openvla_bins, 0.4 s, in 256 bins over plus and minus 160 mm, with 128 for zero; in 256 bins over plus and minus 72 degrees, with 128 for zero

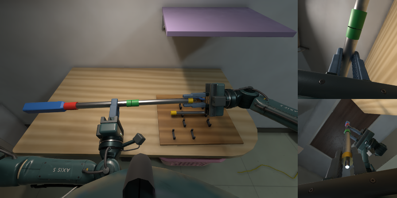R 132 6 476, -100 5 -1, 4 99 17, 20. L -115 19 470, -6 -82 56, 1 56 83, 21. Base. Head -3 46. Camera 528, 0 -70 -72

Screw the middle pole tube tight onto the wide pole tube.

128 128 128 55 131 128 0 128 128 128 128 128 128 1 128 128 128 128 128
